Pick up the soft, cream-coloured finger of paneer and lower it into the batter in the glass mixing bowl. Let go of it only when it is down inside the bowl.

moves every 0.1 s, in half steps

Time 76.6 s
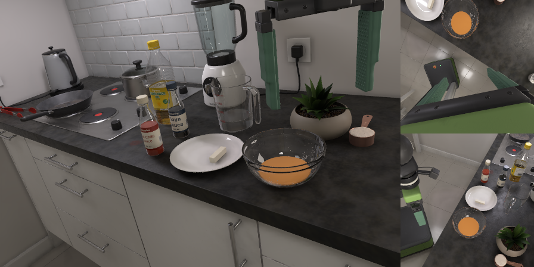C525 R533543347500600500599500512110e512476334

R500500500500500500460
R497500506500502500500
R493500515500504500500
R487500531500508500500
R481500548500510500500
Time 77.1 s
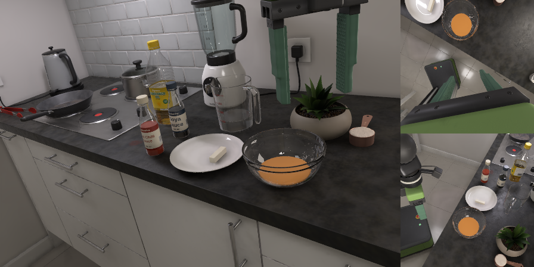C525 R532543350500600500600500508070e511476336

R471500569500516500500
R463500588500520500500
R458500603500524500500
R453500613500526500500
R451500617502528500500
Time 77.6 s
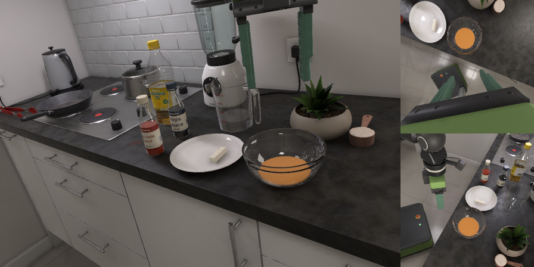C525 R524543371500600499600500492070e505476353

R451500617502528500500
R451500617502528502500
R451500617502528502500
R450500620502528502500
R450500620502528500500
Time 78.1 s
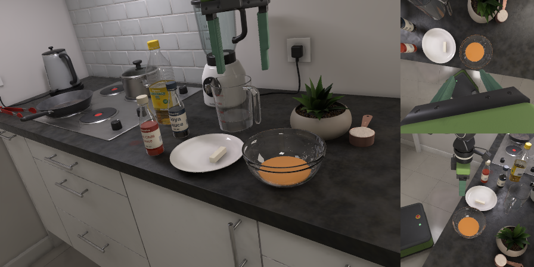C525 R513543397500600499596500471070e498476375

R449500618502528500500
R451500617502526500500
R453500615502526500500
R455500611500526502500
R458500601500524502500
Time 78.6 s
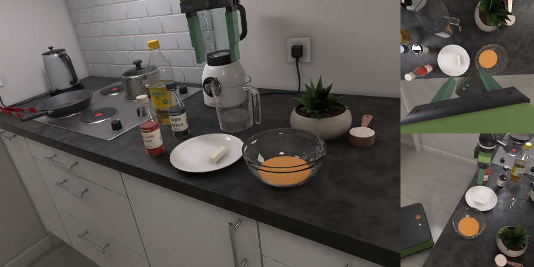C525 R503543422500600499588499452070e490476399

R464500586502520500500
R472500565502516500500
R480500546502510500500
R487500527
hold
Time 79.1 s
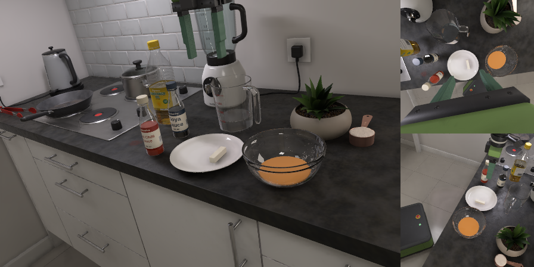C525 R498543434500600500583500444070e486476412

R498500504500502500500
hold
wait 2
R500502500
R500512500e502512498
R500524500e502524498
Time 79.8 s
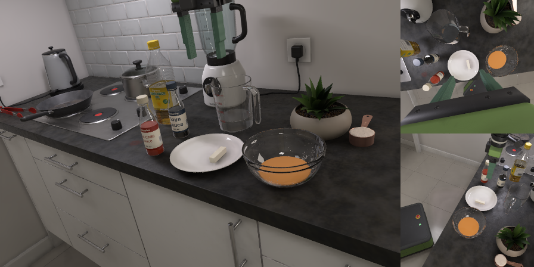C525 R498544434500600500582499443070e486477412

R500538500e502538498
R500550500e502546498
R500562500e502552498
R500570500e502556498
R500568500e502556498
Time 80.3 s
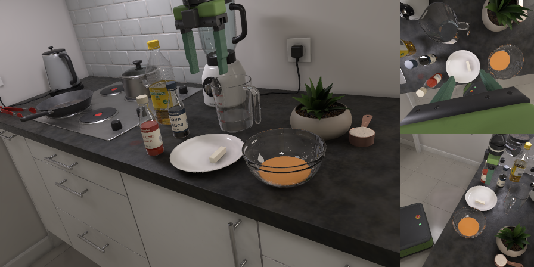C525 R498554434500600500582500443070e486487412

R500568500e502554500
R500568500e502554500
R500570500e502554500
R500568502e502554500
R500568502e502554500
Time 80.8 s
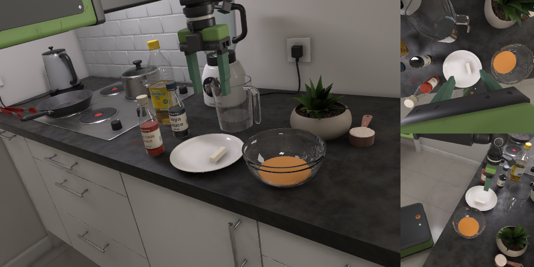C525 R498566434500600500582500443070e486499412

R500570500e502554500
R500566500e500554498
R500570500e500554498
R500568500e502554498
R500568500e502554498
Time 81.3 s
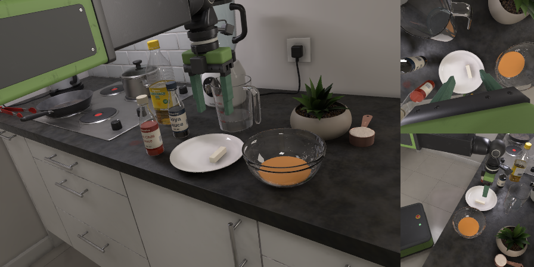C525 R498579434500600500582500443070e486512412

R500568500e502554498
R500562500e500554498
R500554500e500554498
R500538500e500538498
hold
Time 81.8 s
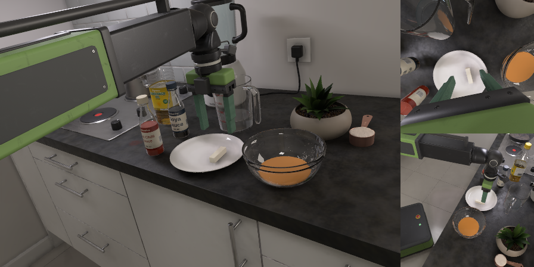C525 R498590434500600500582500443070e486523412

hold
hold
R490500483500500500466
R483500468
R483500468
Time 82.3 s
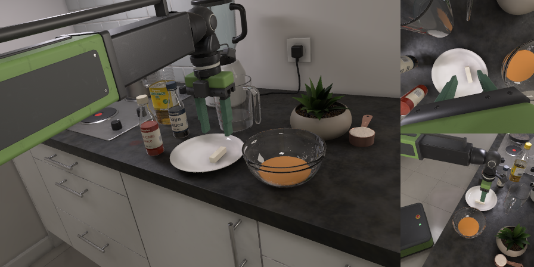C525 R497591432500600500582500443049e485524410

hold
hold
hold
hold
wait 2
R500506500
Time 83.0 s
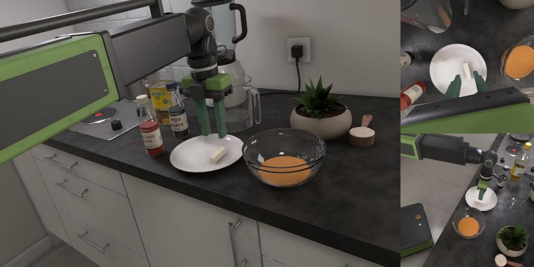C525 R496591429500600500582500443036e483524408

R500518500e502518498
R500536500e502534498
R500552500e502548498
R500562500e502554498
R500562500e502556498
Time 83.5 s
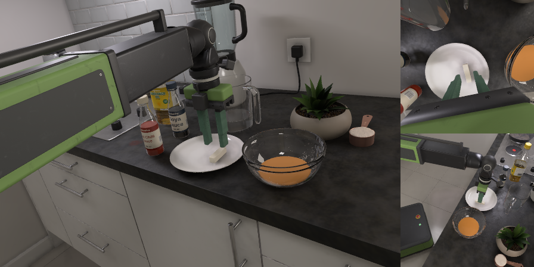C525 R496599429500600500582500443036e483531408

R500554500e502554498
R500536500e500538498
hold
hold
hold
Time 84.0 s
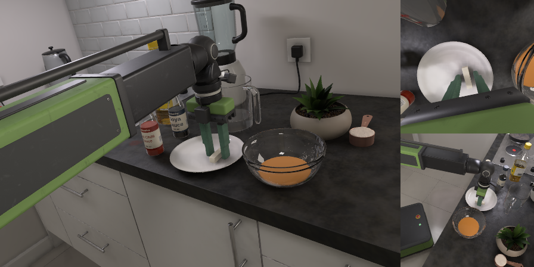C525 R496606429500600500582500443036e483539407

R500500500500500500497
R500500500500500500496
hold
R500500500500500500497
hold
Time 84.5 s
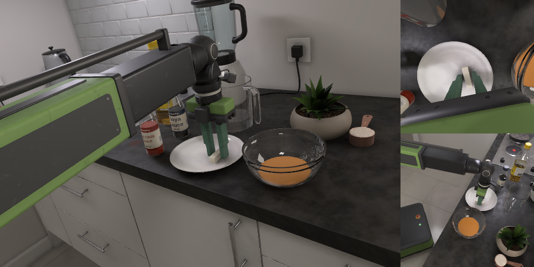C525 R496606429500600500582500443029e483539407

R500500502500500500497
hold
R500500500500500500497
hold
R500500500500500500497
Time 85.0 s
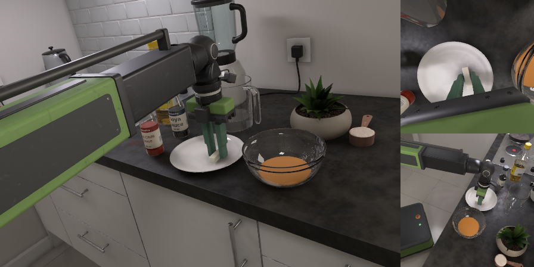C525 R496606429500600500582500443023e483539408

hold
R500500500500500500497
hold
R500500500500500500497
hold
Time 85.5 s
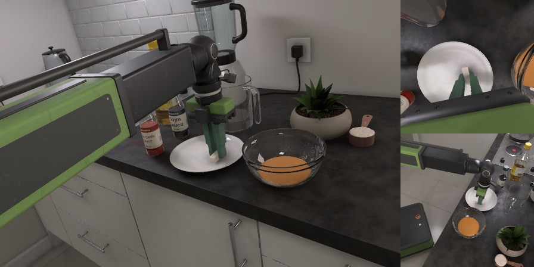C525 R496606429500600500582500443016e483539407

hold
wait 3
R500492500e500492498
R500476500e500476498
R500458500e500460498
R500440500e500448498
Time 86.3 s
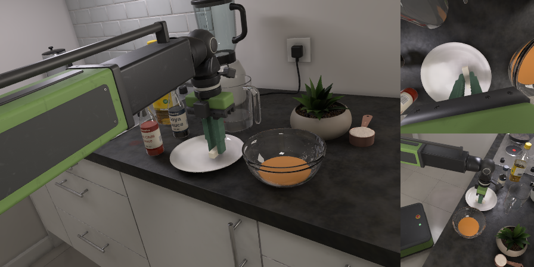C525 R496601429500600500582500443016e483535407

R500432500e500444498
R500432500e500444498
R500432500e500444498
R500432500e500446500
R500432500e500446500
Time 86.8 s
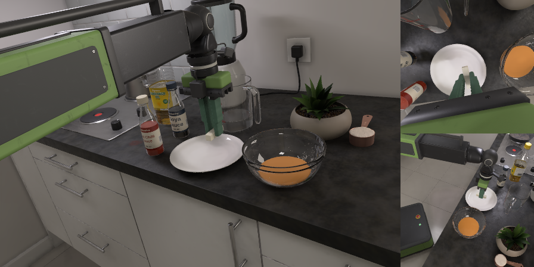C525 R496589429500600500582500443016e483523407

R500434500e500446500
R500442500e500446500
R500456500e500458500
hold
R500494502
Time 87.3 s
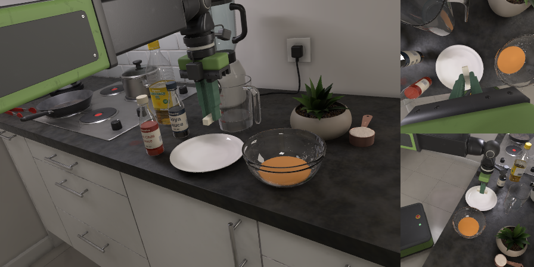C525 R496579429500600500582500443016e483512407

hold
hold
hold
R509500491
R520500482
R539500468
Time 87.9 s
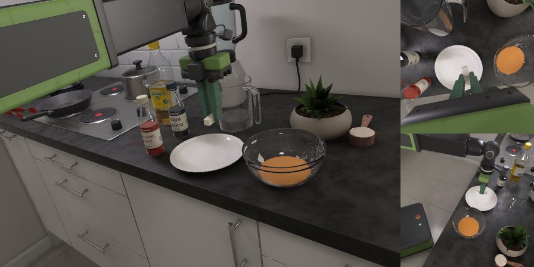C525 R497579428500600500582500443016e485512406

R556500456
R578500438
R595500424
R604500417
R604500417
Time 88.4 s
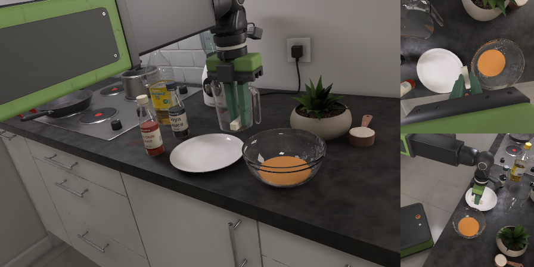C525 R514579414500600500582500443016e499512394

R595500424
R580500436
R560500452
R541500468
R520500484
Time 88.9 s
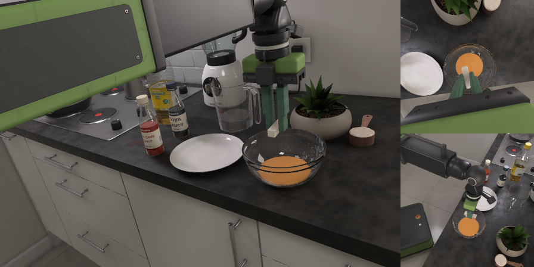C525 R530579401500600500582500443016e513512383

R509500493
hold
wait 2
R500504500
R500516500e500516498
R500532500e500532498
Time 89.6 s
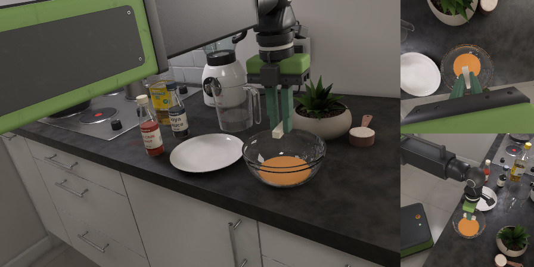C525 R531580400500600500582500443016e514513382

R500548500e500544498
R500562500e500552498
R500568500e500556500
R500570500e500556500
R500568500e500556500
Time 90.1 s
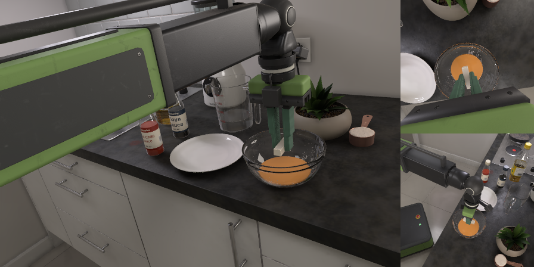C525 R531591400500600500582500443016e514524382

R500568502e500554500
R500568502e500554500
R498562500e500554500
R498552500e500552498
hold
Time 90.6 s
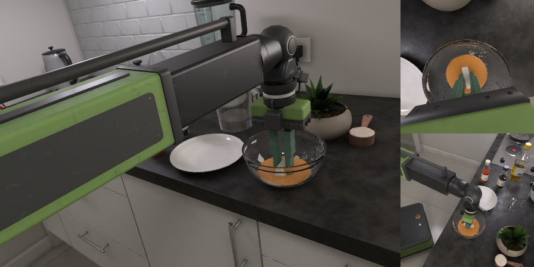C525 R531604400500600500582500443016e514537382

hold
hold
hold
hold
hold
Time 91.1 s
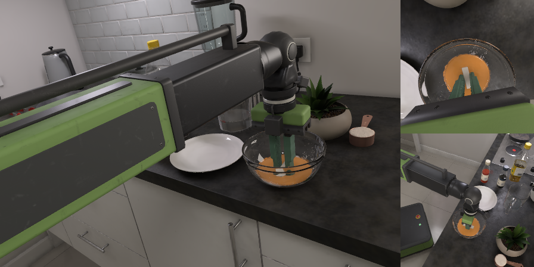C525 R531605400500600500582500443016e514538382

hold
R500500500500500500520
hold
hold
hold
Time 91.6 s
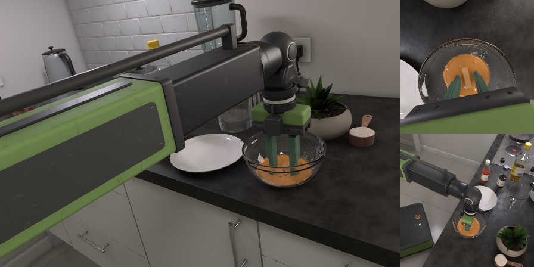C525 R531605400500600500582500443036e514538382

hold
hold
hold
R500496500
R500484500e502484500
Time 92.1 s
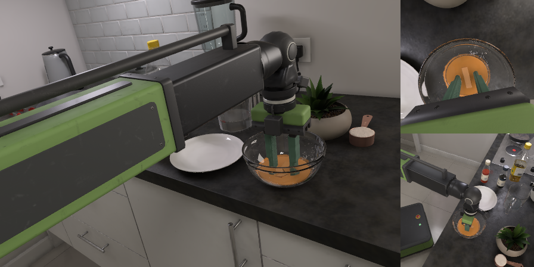C525 R531605400500600500582500443036e514538382

R500468500e502468500
R500450500e502456500
R500436500e502448500
R500430500e500444500
R500430500e500444500
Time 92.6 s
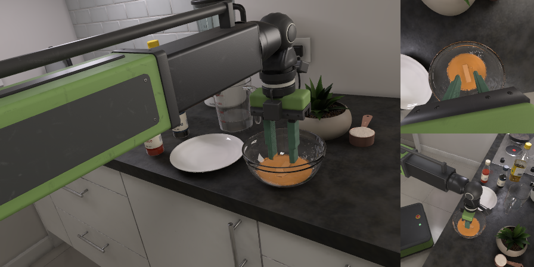C525 R531596400500600500582500443036e514529382

R500430500e500444500
R500430502e500446500
R500432502e500446500
R500432500e500446500
R500434500e500446498
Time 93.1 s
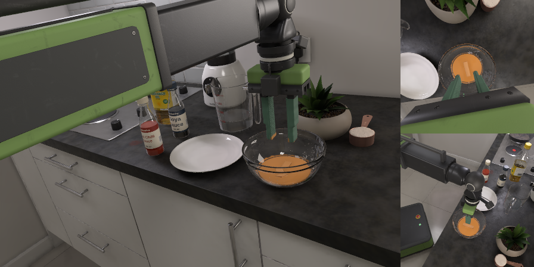C525 R531583400500600500582500443036e514516382

R500442500e500446498
R500456500e500456498
hold
hold
hold
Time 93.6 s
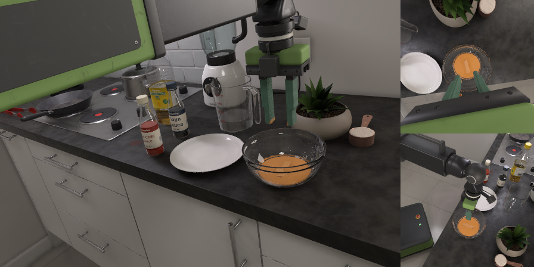C525 R531575400500600500582500443036e514508382

hold
hold
hold
hold
hold
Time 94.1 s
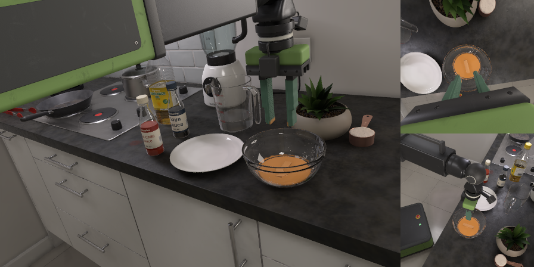C525 R531575400500600500582500443036e514508382

hold
hold
hold
hold
hold
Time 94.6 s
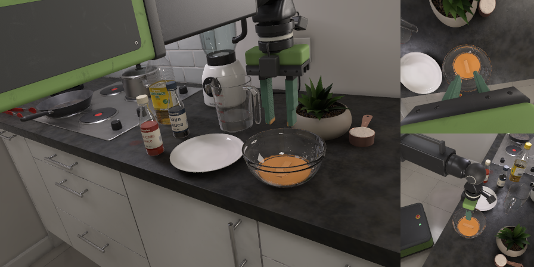C525 R531575400500600500582500443036e514508382

hold
hold
hold
hold
hold
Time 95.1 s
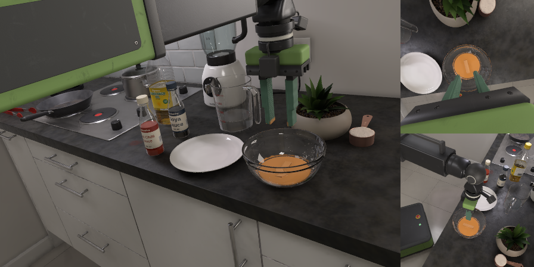C525 R531575400500600500582500443036e514508382

done
